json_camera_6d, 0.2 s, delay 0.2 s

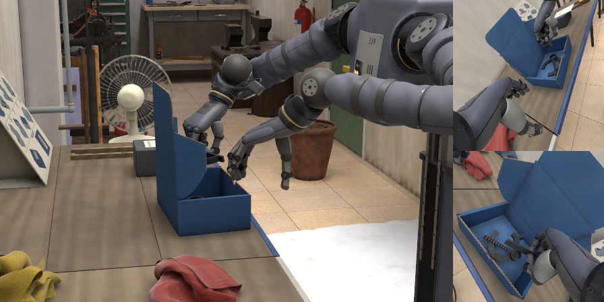R -47 22 1721, 3 97 26, -81 17 -56, 0, tips 18 42 103, 19 54 107, 7 45 63, -10 43 56, -22 42 51. L 70 51 1456, -7 96 28, 87 20 -45, 79, tips 15 0 124, 21 -94 125, 4 -94 126, -13 -95 122, -27 -94 107. Base. Camera 1372, 0 -97 -24
{"right": {"position": [-0.047, 0.022, 1.721], "rotation": [0.584, 0.195, -0.788, -0.812, 0.174, -0.558], "gripper": 0.000, "thumb": [0.018, 0.042, 0.103], "index": [0.019, 0.054, 0.107], "middle": [0.007, 0.045, 0.063], "ring": [-0.010, 0.043, 0.056], "little": [-0.022, 0.042, 0.051]}, "left": {"position": [0.070, 0.051, 1.456], "rotation": [0.489, -0.212, 0.846, 0.869, 0.199, -0.452], "gripper": 0.079, "thumb": [0.015, 0.000, 0.124], "index": [0.021, -0.094, 0.125], "middle": [0.004, -0.094, 0.126], "ring": [-0.013, -0.095, 0.122], "little": [-0.027, -0.094, 0.107]}, "base": [0.000, 0.000, 0.000]}

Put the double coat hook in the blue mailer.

{"right": {"position": [-0.057, 0.066, 1.657], "rotation": [0.611, 0.192, -0.768, -0.791, 0.154, -0.592], "gripper": 0.000, "thumb": [0.022, 0.063, 0.089], "index": [0.025, 0.031, 0.086], "middle": [0.007, 0.045, 0.063], "ring": [-0.010, 0.043, 0.055], "little": [-0.022, 0.042, 0.051]}, "left": {"position": [0.070, 0.051, 1.456], "rotation": [0.489, -0.213, 0.846, 0.869, 0.200, -0.452], "gripper": 0.079, "thumb": [0.015, 0.000, 0.124], "index": [0.021, -0.094, 0.125], "middle": [0.004, -0.094, 0.125], "ring": [-0.013, -0.095, 0.122], "little": [-0.027, -0.096, 0.107]}, "base": [0.000, 0.000, 0.000]}
